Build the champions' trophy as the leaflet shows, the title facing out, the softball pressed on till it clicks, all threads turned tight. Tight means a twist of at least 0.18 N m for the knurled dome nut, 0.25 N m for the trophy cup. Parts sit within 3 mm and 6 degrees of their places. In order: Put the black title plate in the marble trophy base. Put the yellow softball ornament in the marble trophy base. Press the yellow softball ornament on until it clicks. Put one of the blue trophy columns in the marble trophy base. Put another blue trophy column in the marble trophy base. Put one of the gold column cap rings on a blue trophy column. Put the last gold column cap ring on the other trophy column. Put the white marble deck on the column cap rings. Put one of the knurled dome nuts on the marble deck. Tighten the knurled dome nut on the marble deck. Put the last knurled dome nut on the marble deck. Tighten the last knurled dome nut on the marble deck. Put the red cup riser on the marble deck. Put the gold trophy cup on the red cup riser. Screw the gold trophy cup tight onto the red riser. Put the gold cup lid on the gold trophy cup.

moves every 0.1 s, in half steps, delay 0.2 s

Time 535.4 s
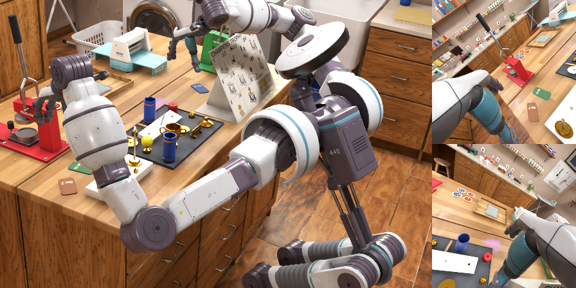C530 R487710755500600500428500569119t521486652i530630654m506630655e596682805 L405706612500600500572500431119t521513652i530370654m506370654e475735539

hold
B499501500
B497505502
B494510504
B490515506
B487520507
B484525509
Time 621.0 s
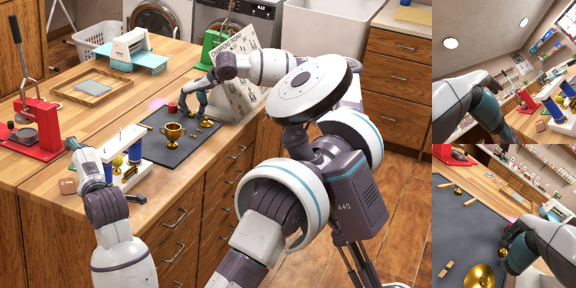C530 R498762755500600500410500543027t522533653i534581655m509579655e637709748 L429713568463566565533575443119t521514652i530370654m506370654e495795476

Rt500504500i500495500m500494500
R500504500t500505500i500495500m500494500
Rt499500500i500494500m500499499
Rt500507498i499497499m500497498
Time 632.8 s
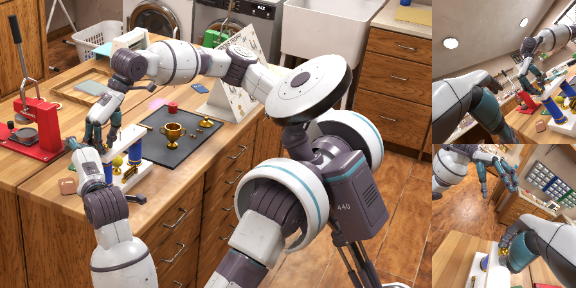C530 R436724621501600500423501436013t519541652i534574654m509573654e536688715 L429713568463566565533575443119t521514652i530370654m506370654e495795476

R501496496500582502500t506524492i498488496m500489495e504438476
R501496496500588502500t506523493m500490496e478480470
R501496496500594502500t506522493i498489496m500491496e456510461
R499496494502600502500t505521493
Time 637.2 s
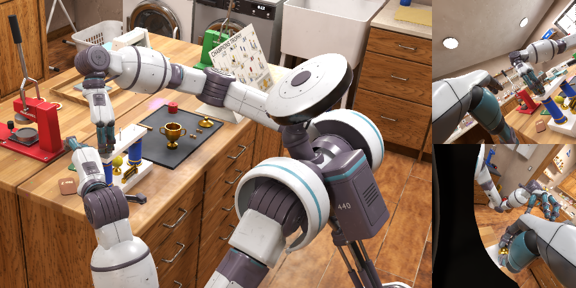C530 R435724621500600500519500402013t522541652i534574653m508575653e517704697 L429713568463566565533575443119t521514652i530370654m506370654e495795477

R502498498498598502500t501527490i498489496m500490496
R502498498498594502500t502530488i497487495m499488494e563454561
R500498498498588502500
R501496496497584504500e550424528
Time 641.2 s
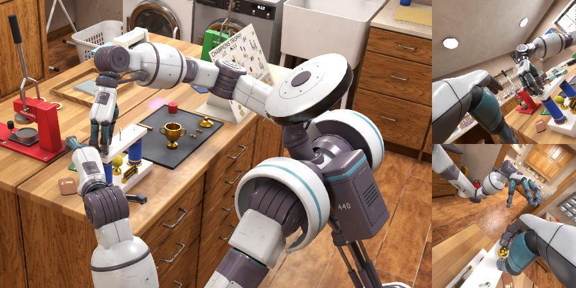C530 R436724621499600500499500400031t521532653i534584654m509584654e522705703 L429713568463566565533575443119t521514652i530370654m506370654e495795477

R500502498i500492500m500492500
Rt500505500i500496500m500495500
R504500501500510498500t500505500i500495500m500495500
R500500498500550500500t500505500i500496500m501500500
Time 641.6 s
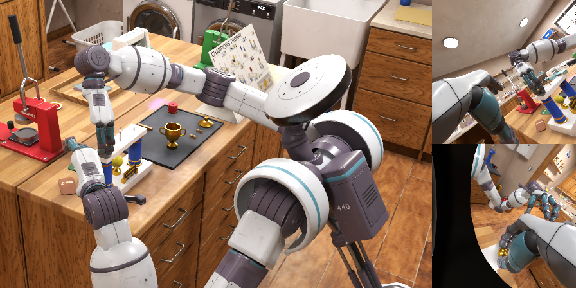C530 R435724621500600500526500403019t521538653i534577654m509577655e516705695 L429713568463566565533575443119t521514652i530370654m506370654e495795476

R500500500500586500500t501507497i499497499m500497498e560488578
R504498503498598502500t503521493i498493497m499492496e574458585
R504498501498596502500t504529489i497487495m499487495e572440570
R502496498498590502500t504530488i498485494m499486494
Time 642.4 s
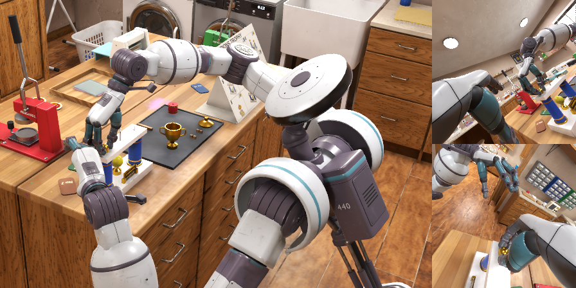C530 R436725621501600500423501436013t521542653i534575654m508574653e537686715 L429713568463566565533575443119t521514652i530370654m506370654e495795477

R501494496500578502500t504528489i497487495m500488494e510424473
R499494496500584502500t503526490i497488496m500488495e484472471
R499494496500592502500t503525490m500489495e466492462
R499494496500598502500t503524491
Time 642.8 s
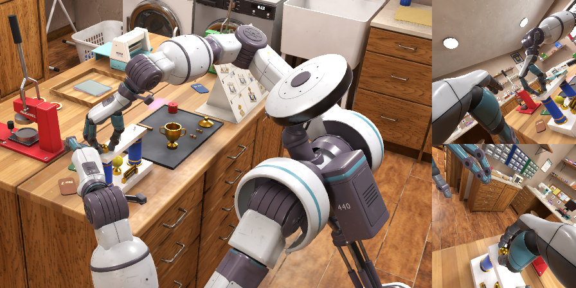C530 R436725621501600500401501488013t521542653i534575654m509575654e539674711 L429713568463566565533575443119t521514652i530370654m506370654e495795477

R497494493502606500500i498488496m499490495
R497494495502612500500e448440394
R497494495504616501500i498489496
R496494497504616499500e442468381
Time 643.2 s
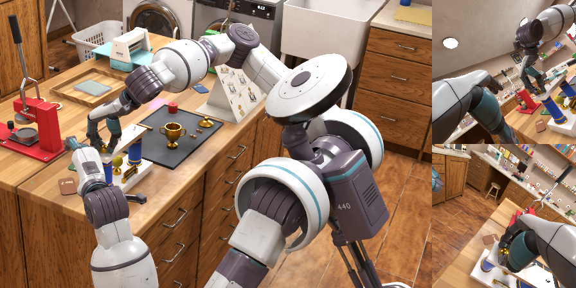C530 R436725620500600498420501560013t521541652i534575654m508575653e529667696 L429713568463566565533575443119t521514652i530370654m506370654e495795477

R496494497502616498500
R498494498502598498500t504525490i498488495m500489495e452500407
R498492500504556499500
R500492500t504527490i498486495m500488495
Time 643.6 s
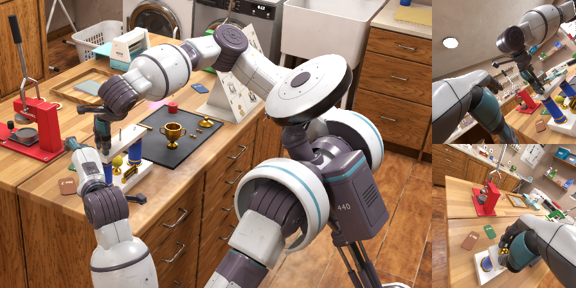C530 R435725620500600499486501599013t521542652i534575654m508575653e519664676 L429713568463566565533575443119t521514652i530370654m506370654e495795476

Rt504528489m500486494
R500492500500500500500t504529489i497485495
R502500500
hold
hold
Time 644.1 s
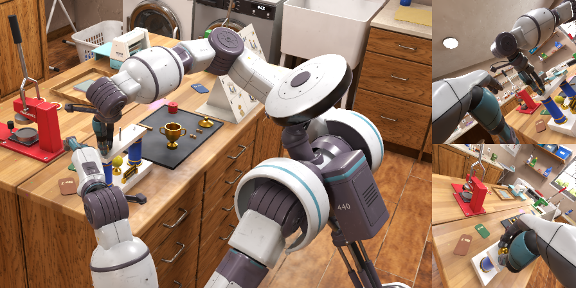C530 R435725620500600500494500600013t521542652i534575654m509575654e517664673 L429713568463566565533575443119t521514652i530370654m506370654e495795477

hold
R500496500t502521493i498489496m500491496
R498492500t501506498i499497499m500497499
R500490500t500499500i500501500m500501500
R500490500500492500500
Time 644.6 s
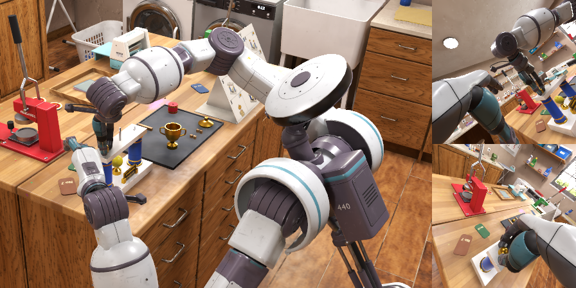C530 R435725620500600500494500600014t521541653i534575654m509575654e517664673 L429713568463566565533575443119t521514652i530370654m506370654e495795477

R500492500500454500500i500501500
R500496500500412500500t500500499m500500499e543490574
R502498502500390500500t500498500i500503500m500501499
R504498501498386500500t500493500i500507500m500506499e558518608
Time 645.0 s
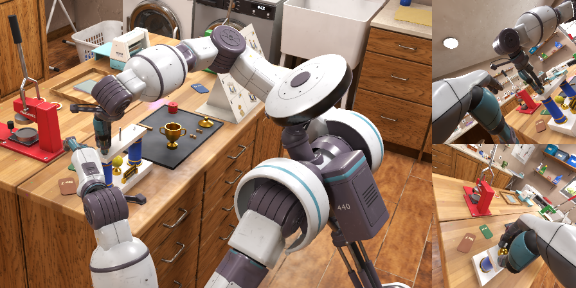C530 R435724620501600501463500593018t521539653i534577654m509578654e521663680 L429713567463566565533575443119t521514652i530370654m506370654e495795477

R502500500498386500500t500493500i500506500m500507500
R502500502498388502500t500495500i499503500e554554608
R501502504496396501500m500501501
R501502504496404501500e536570579
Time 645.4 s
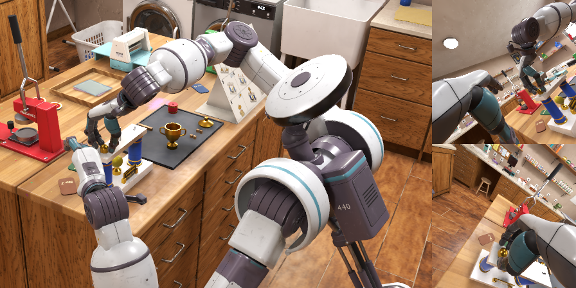C530 R436724620501600502406500535032t521532653i534584654m509585654e532669701 L429713568463566565533575443119t521514652i530370654m506370654e495796477

R500502502496410499500
R498502502496414499500t500500501
R498504502496418497500e500574528
R497504504496418497500
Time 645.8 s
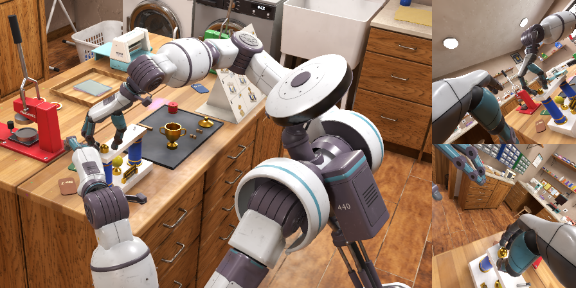C530 R436723620500600501405500469032t521532653i533583654m509584655e537684714 L429713568463566565533575443119t521514652i530370654m506370654e495795477

R500502502498418498500
R500502500498418498500e466570484
R498504500498416498500
R498504500499412496500
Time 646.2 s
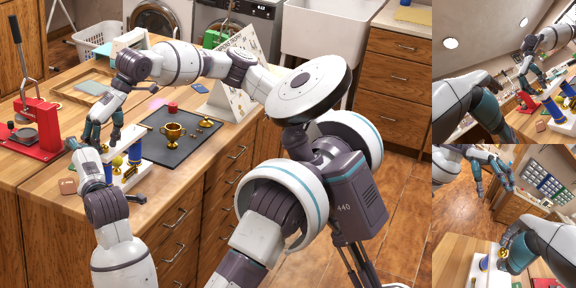C530 R436723621499600501439500421032t521532654i533583654m509584655e532698714 L429713568463566565533575443119t521514652i530370654m506370654e495795476

R498506498499406496500
R498502498501398496500
R498502498501408496500t500504500i500498500m500497500
R499502496501448496500t500506500i500495500m500494500
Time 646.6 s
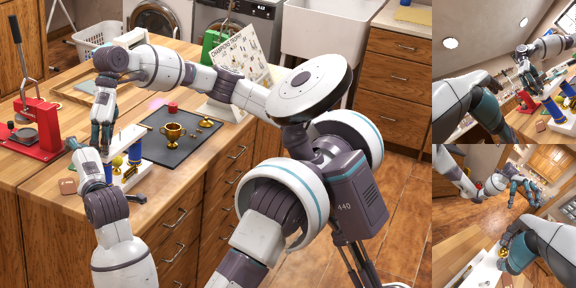C530 R436724621498600499503500400031t521532654i533583654m509584655e520708702 L429713568463566565533575443119t521514652i530370654m506370654e495795476

R501504496503482496500t500506500i500492500
R504502501t500505500i500496500m500495500
R502500500502518498500t500501500i500496500m500495500
R500500500500560498500t501504499i500499500m500498499e538494555
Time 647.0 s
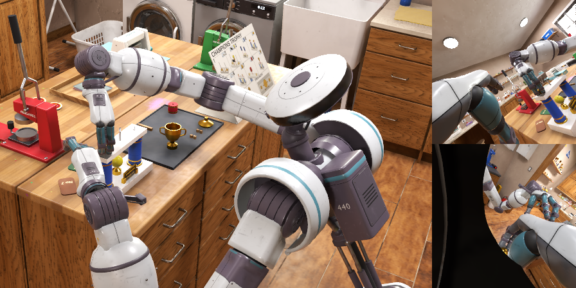C530 R435724621499600500526500404019t521538654i533577654m509578655e515708694 L429713568463566565533575443119t521514652i530370654m506370654e495795477

R502500500500590500500t502515495i499494498m500495497e565476585
R504498503500598502500t503525491i498490496m500491495e572460584
R504498499498596502500t505531488i498486495m499487494
R505496497495590503500t505531487i498483494m499485493e560448554
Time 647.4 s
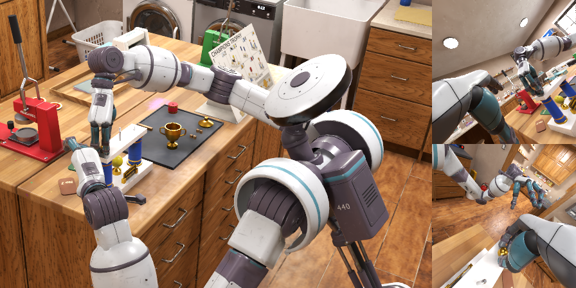C530 R435725621501600502473502404015t520541652i534577654m509576654e525704708 L429713568463566565533575443119t521514652i530370654m506370654e495796477

R505496497497584504500t505531488
R503496496498582502500i497484494m499487494e540426518
R503494494498582502500
R503494494500582502500
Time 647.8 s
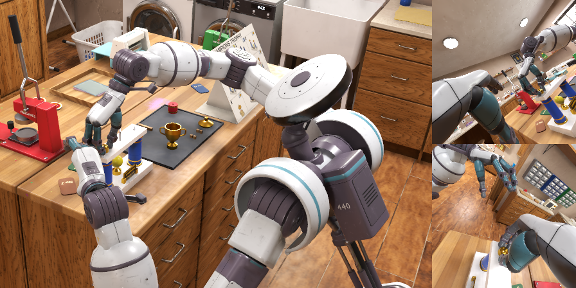C530 R436725621501600500421501439014t520541652i535576654m508575653e535691715 L429713568463566565533575443119t521514652i530370654m506370654e495795477

R501494496500584502500e499450480
R501494496502588502500e481460465
R499494494502594502500t507529488
R499494494502602502500e463434425
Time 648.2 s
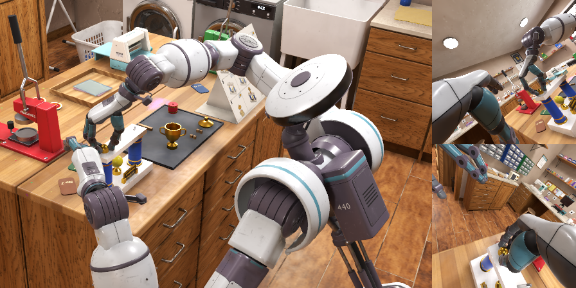C530 R436725621501600499400501495013t519542652i534576654m508575653e536680712 L429713568463566565533575443119t521514652i530370654m506370654e495795477

R499494494502610500500
R497494493502614500500e446442392
R497494495502614500500
R497494495502616500500e441476385
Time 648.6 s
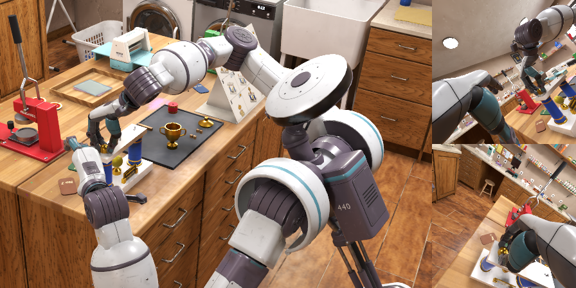C530 R436725620500600498425501566013t520541652i534576654m507574653e527669695 L429713568463566565533575443119t521514652i530370654m506370654e495795476

R494494497502614498500t506527490i497485494m500490495
R496494497504582499500t502512496i499493498m500495498
R498494498504538499500t500499500i501500500m500499500
R498492500i500501500m500500499
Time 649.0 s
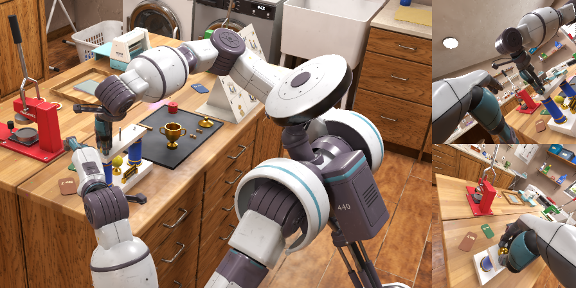C530 R435725620500600499490501600014t519542652i534577654m507575653e517668676 L429713567463566565533575443119t521514652i530370654m506370654e495795476

R498490500500500500500m500500499
R500492498500466500500t501500500i499501500m500501500e517486523
R500498500500422500500t501499500i500502500m500501500e539484563
R502500502500394500500t501494500i500506500m500505500
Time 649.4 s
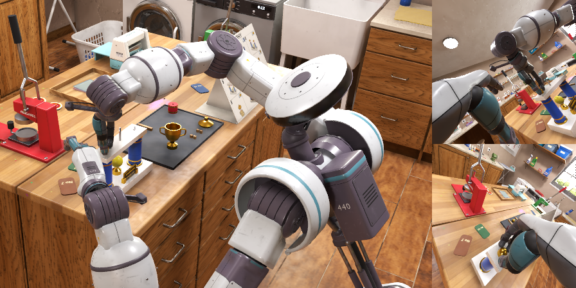C530 R435724620500600500485500599018t519539653i534579654m507577654e517667676 L429713567463566565533575443119t521514652i530370654m506370654e495795477

R504500503500386500500t501494500m501507500e554516604
R502500502498386500500i500503500m502507500
R502500500498386500500t501498501m502502501e556550608
R502502502498392502500e554546594
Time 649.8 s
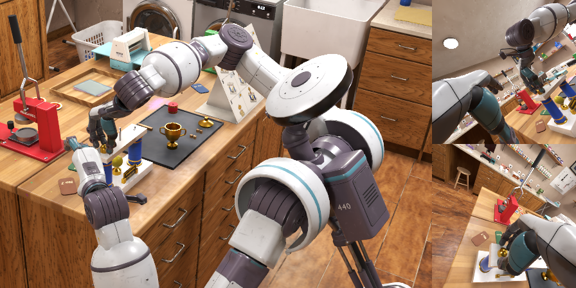C530 R436724620501600501419500559030t520534653i534584654m508584654e528669696 L429713568463566565533575443119t521514652i530370654m506370654e495795477

R501500504496402501500e545548576
R502500502496410499500
R500502502496414499500e517568547
R497504504496416499500
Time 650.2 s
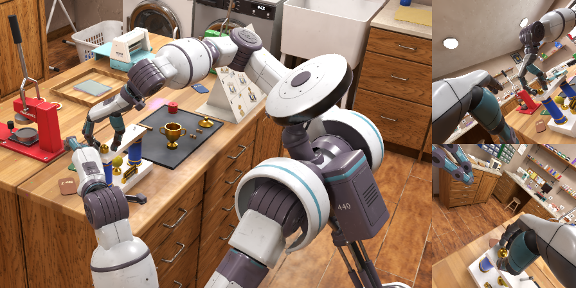C530 R436723620500600502401500489031t521533653i534584654m509584655e536679711 L429713568463566565533575443119t521514652i530370654m506370654e495795477

R497502504496418497500
R500502502496420497500
R498502500496420497500
R498504500498418498500e462546474
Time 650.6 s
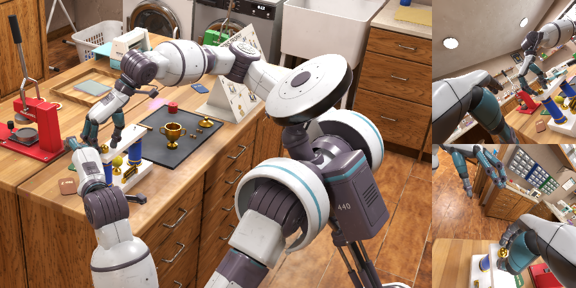C530 R436723621499600501425500434031t521533653i534584654m509584655e535693715 L429713568463566565533575443119t521514652i530370654m506370654e495795477

R498504500499416496500
R498500500499414496500e448530447
R498502498501406496500
R498500498501400496500t500502500m500499500
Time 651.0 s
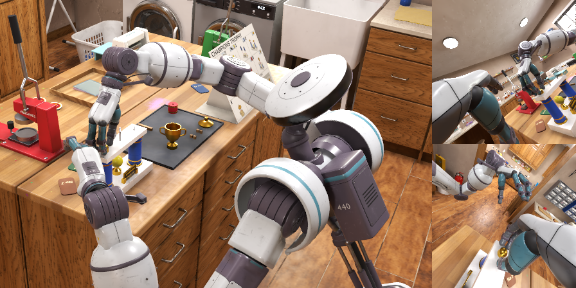C530 R436724621499600500476500403031t521533654i534584654m509584655e526703708 L429713568463566565533575443119t521514652i530370654m506370654e495795476

R501504496501428496500t500506500i500496500m500495500
R500506498501468496500t500506500i500493500
Rt500506500i500490500m500495500
Rt500500499i500495500m500495500
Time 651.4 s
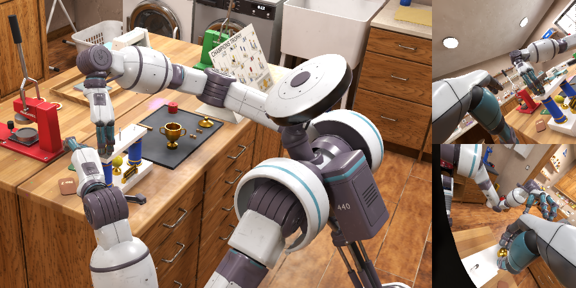C530 R435724621499600499526499403023t521537654i534580654m509580655e516706696 L428713567463566565533575443119t521514652i530370654m506370654e495795477

R500500498i499496500m500495500
Rt502511497i499497499m499495498
Rt503524493i498492497m499492495
Rt503531490i498490496m499490494
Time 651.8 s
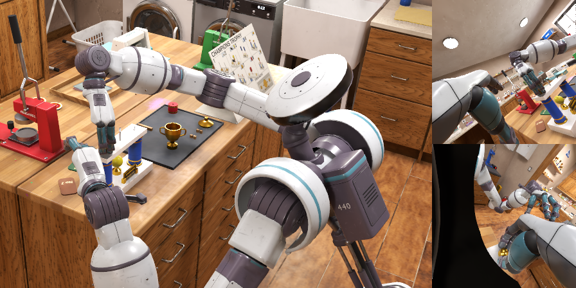C530 R436724621500600500526500403017t521537653i534574655m509576655e516706695 L429713568463566565533575443119t521514652i530370654m506370654e495795477

R500500498500504500500i498489496m499489495
R500498498502536500500t503531488i498486495m499486494e525490534
R500498498502578500500t503531487
R502498498500598502500t502531488e573464587
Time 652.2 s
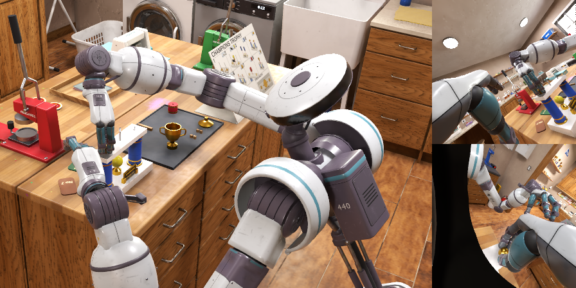C530 R435725621500600501516501401013t522541653i534574654m508575654e518705698 L429713568463566565533575443119t521514652i530370654m506370654e495795477

R502498500497596504500t502529488i497487495m500488494e573448576
R500498498497590504500t501528489i497488495e568440559
R500496498497586504500t501526490m500488495
R500496498497584504500i498489496m500489495e547422522
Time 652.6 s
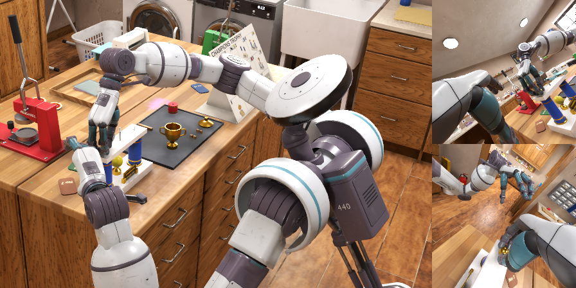C530 R436725621501600501449502414013t522542653i534574654m509576654e531695712 L429713568463566565533575443119t521514652i530370654m506370654e495796477

R498496498498582502500t501526490
R498496498498580502500e526416490
R498496498500578502500t501525491
R498496498500582502500e490462472
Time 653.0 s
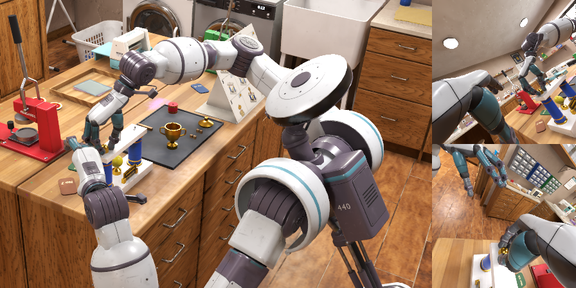C530 R436725621501600500409501458013t522542653i534574654m509576654e539679714 L429713568463566565533575443119t521514652i530370654m506370654e495795477

R498496498500588502500e461512467
R496496497500596502500e445518453
R496496497502604500500
R496496497502612498500
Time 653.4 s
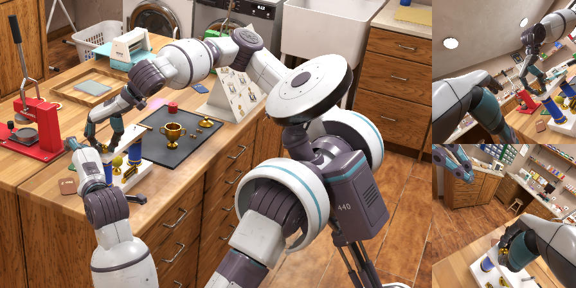C530 R436725620500600499402500520013t521542653i534574654m509576654e533677707 L429713568463566565533575443119t521514652i530370654m506370654e495795477

R496496499502616498500e442460396
R498496500502616498500
R498496500504614499500e447474388
R500496500504604499500t501518494i498493497m499491496e462462393
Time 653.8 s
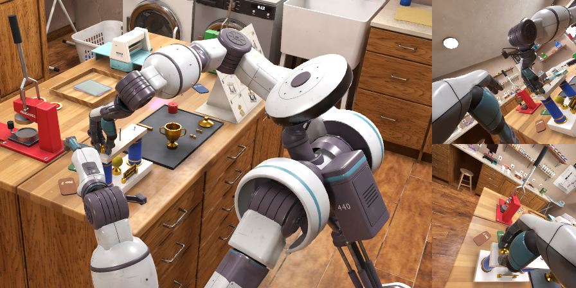C530 R435725620499600498448501585013t521542653i534574654m509577654e522671688 L429713567463566565533575443119t521514652i530370654m506370654e495795476

R500494500504566499500t500505498i499498499m500498499
Rt500499500i500501500m500501500
R504492503
R504490501500488498500t501500500i500501500
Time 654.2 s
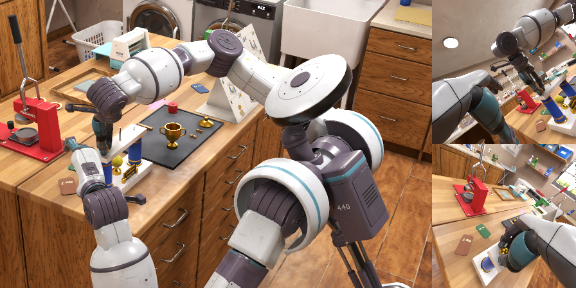C530 R435725620499600500495500600016t520540653i534575654m509578654e516666674 L429713567463566565533575443119t521514652i530370654m506370654e495795477

R502494498500448498500t500501500m500501500e526486539
R502498500500408500500t500498500i500503500m500504500
R504500503500390500500t500493500i500507500m500507500e555502600
R504500503498386500500m500508500
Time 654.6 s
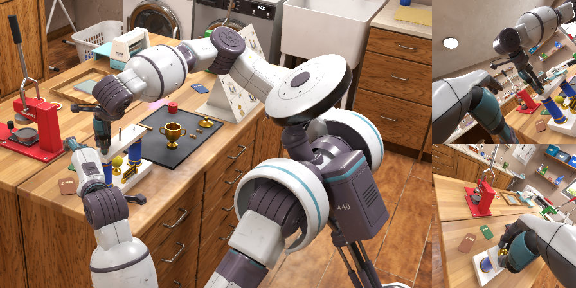C530 R435724620500600501461499592020t521539653i534577654m509580654e521665681 L429713567463566565533575443119t521514652i530370654m506370654e495796477

R502500500498384500500t501496500m500503500e559538613
R502502502498386500500i499501500m500499500
R502500502498394500500e549552589
R501502504496404499500e539552571
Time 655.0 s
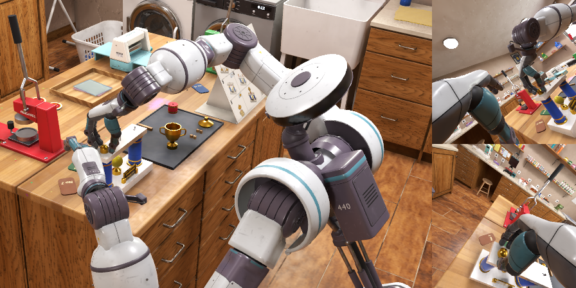C530 R436724620501600502406500533032t521533653i534583654m509586654e532671702 L429713568463566565533575443119t521514652i530370654m506370654e495796477

R502502502496410501500
R500504502496414499500
R497504504496418499500e500574528
R497502504496418499500
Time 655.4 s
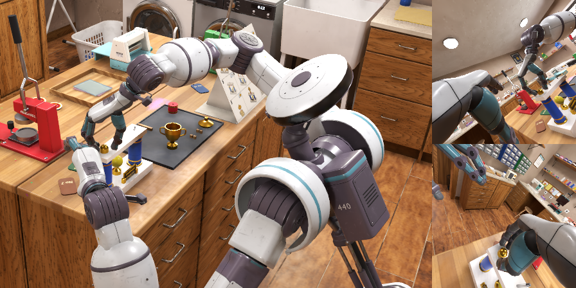C530 R436724620500600502405501468031t521532653i533583654m509584654e537683714 L429713568463566565533575443119t521514652i530370654m506370654e495795477

R500502502498418498500
R500502502498418498500e464560482
R498502500498416498500e458546469
R498502500498416498500
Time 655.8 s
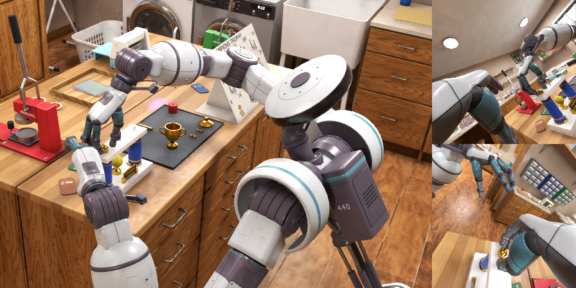C530 R436724621499600501440500420031t521532653i533583654m509584654e533697714 L429713568463566565533575443119t521514652i530370654m506370654e494795476

R498502498499412496500e443532440
R498502498501402496500
R498502498500406498500t500502500i500499500m500498500
R499508496500442498500t500506500i500495500m500495500
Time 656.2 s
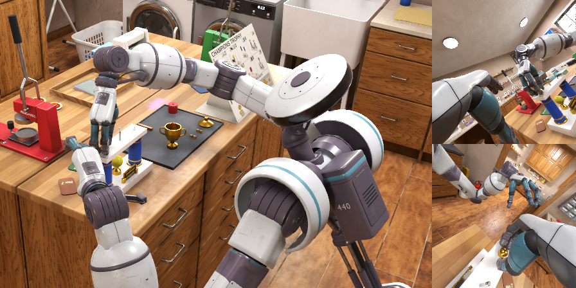C530 R436723621499600500500500400031t521532653i533583654m509584654e522704703 L429713568463566565533575443119t521514652i530370654m506370654e495795477

Rt500509500i500492500m500492500
R502502502t500504500i500494500m500496500
R504502501502512498500t500498500i500496500m500496500
R502502498502552498500t500502499i500500499m500499500e535490548
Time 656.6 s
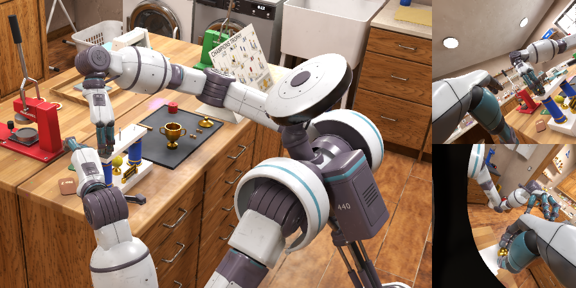C530 R435724621499600499525500403019t521538653i534577654m509578654e516705696 L429713568463566565533575443119t521514652i530370654m506370654e495795477

R500500500500588500500t502516496i499494498m500493498
R504498503498600502500t503529491i498489496m499489495e568474582
R504498501495596503500t505533487i498484495m499486493e568456570
R502498498497590504500i497483494m499486493
